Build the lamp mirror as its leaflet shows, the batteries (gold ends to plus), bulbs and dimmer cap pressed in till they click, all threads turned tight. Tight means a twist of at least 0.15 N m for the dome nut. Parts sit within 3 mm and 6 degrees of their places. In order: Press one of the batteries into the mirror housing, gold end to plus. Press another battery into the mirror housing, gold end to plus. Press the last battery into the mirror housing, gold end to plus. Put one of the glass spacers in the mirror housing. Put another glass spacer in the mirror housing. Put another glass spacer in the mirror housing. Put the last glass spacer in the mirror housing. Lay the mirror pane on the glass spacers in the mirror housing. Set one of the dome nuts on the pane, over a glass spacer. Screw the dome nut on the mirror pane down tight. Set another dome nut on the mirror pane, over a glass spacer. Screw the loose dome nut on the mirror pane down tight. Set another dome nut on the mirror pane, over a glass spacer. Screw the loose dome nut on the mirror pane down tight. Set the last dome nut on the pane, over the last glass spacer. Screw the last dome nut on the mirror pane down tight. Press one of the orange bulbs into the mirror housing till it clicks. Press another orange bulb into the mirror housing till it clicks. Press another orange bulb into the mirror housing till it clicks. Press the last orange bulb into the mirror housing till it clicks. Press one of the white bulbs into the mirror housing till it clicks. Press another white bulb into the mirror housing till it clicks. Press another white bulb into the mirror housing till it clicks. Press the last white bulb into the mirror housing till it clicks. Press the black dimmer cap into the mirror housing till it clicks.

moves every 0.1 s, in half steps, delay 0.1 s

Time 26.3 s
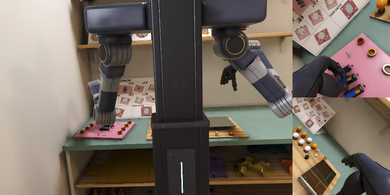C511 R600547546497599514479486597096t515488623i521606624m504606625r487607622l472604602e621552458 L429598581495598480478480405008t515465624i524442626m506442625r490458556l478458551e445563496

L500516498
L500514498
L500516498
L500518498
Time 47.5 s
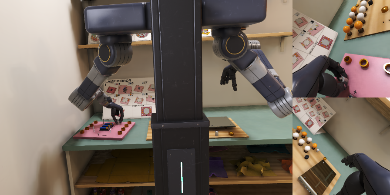C511 R600547547497599514479486597096t515488623i521606624m504606625r487607622l472604602e621552458 L445602594501600502420502440006t515464624i524443625m506443625r490458556l478459551e420544504

L500500498t500490497i498506498m500505498
L500502498t500497499i499502499m500502499
L500498498t500501500i500499500m500499500
L500496498t500502500i500498500m500498500
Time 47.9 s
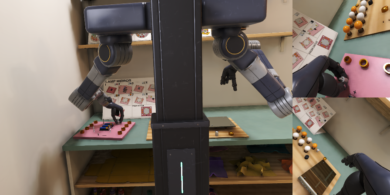C511 R600547546497599514479486597096t515488623i521606624m504606625r487607622l472604602e621552458 L445602594501600502420502440007t515465624i524442625m507443625r490458556l478459551e420544504

L500492498t500503500i500497500m500496500
L502484498t500499500i500500499m500499500
L511464491500502500500t500504500i500496500m500495500e488490497
L528448483t500508500i500491500m500490500r500502503l501502503e485490492
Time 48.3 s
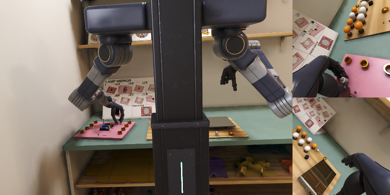C511 R600547547497599514479486597096t515488623i521606624m504606625r487607622l472604602e621552458 L445600594501600502420502440013t515467624i524440625m507440626r490458556l478459551e419544503

L555454472500504500500m500491500r500502506l500502505e492502485
L580472459500506500500t500506500r500501505l500501504e502514482
L594486452500506500500r500500503l500500502e508520481
L596494454500506500500r500500502l500500502e512522485
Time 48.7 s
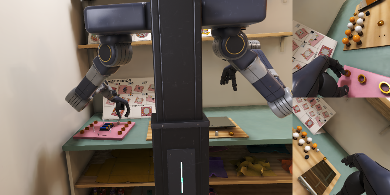C511 R600547546497599514479486597096t515488623i521606624m504606625r487607622l472604602e621552458 L457591588501600502418502443029t515475624i524431625m507431626r490460561l478461555e417544500

L594500454498506500500r500500502e517520490
L594500452498506498500e517518494
L594498452500506498500r500500502l501500502
L594498452500506500500r500500502
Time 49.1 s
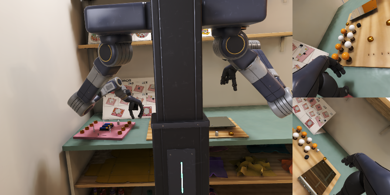C511 R600547547497599514479486597096t515488623i521606624m504606625r487607622l472604602e621552458 L480591577501600501415502447030t515476624i524431625m507431626r490460563l478461557e422550497

L594500454500506500500
L594500454500506500500r500500502l500500501
L594500452500506500500e526508519
L594498452500506500500
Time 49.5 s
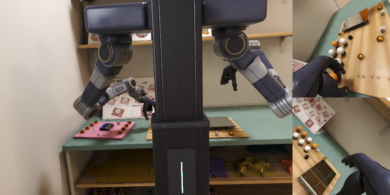C511 R600547547497599514479486597096t515488623i521606624m504606625r487607622l472604602e621552458 L501591567501600501413502451030t515476624i524431625m507431626r490460566l479461559e428553499

L592498454500506500500
L594500452500506500500
L594500452500506500500
L592498452500506500500
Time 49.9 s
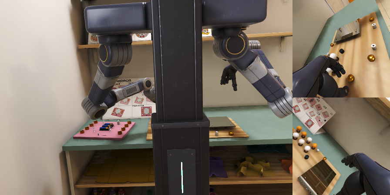C511 R600547547497599514479486597096t515488623i521606624m504606625r487607622l472604602e621552458 L520591558501600501411501454030t515476624i524431625m507431626r490460566l479461559e434555503

L592498452500504500500e550498535
L592500454500504500500e554496537
L592500454500506498500e560496536
L594498452500506498500e564494534
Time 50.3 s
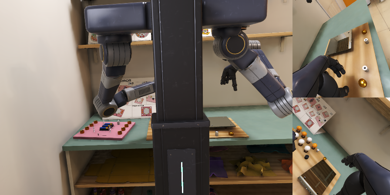C511 R600547547497599514479486597096t515488623i521606624m504606625r487607622l472604602e621551458 L541591548500600501409500458030t515476624i524431625m507431626r490460566l479461559e445555511

L592498452500506500500e570490533
L592498452500506500500e573486529
L592498454500506498500e577484524
L590498454502506498500e578482518
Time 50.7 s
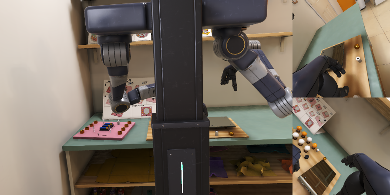C511 R600547547497599514479486597096t515488623i521606624m504606625r487607622l472604602e621552459 L562591538499600500408499462030t515476624i524431625m507431626r490460566l479461559e461553518

L574498460e568484513
L555498470
L529498485
L507498493
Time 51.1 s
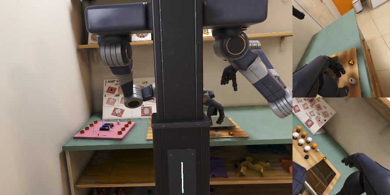C511 R601547546497599514479486597096t515488623i521606624m504606625r487607622l472604602e621552459 L579591530500600500407500464030t515476624i524431625m507431626r490460566l479461559e476549521

hold
hold
hold
hold
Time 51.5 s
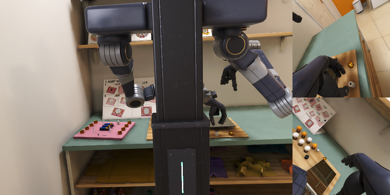C511 R600547546497599514479486597096t515488623i521606624m504606625r487607622l472604602e621552459 L580591530500600500407500464030t515476624i524431625m507431626r490460566l479461559e477549521

hold
L496500498
hold
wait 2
L498518498
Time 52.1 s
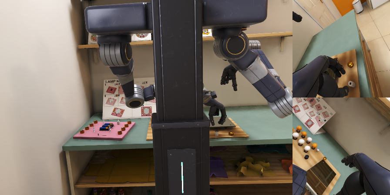C511 R600547547497599514479486597096t515488623i521606624m504606625r487607622l472604602e621552459 L580591530500600500407500464030t515476624i524431625m507431626r490460566l479461559e477549521

L496538500
L496546498
L498544498500500500500t500495500i500503501m500505500
L498534498i500504501m500506500
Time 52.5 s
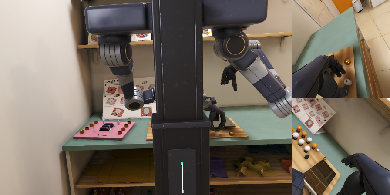C511 R600547547497599514479486597096t515488623i521606624m504606625r487607622l472604602e621552459 L579599530500600500407500464030t515476624i524431625m507431626r490460566l479461559e476551519

L498522498t500495500i500504500m500506500
L498510500t500495500i499507500m500506500
Lt500496500i500507500m500506500
L498498498t500496500i500506500m500506500
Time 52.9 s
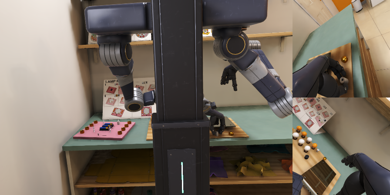C511 R600547546497599514479486597096t515488623i521606624m504606625r487607622l472604602e621552459 L579604530500600500407500464017t515469624i524437626m507439626r490460566l479461559e476553518

Lt500495500i500507500m500506500
Lt500495500i500507500m500506500
Lt500500499i500507499m500501499
L498496498t500495498i499503498m499503498r500500499
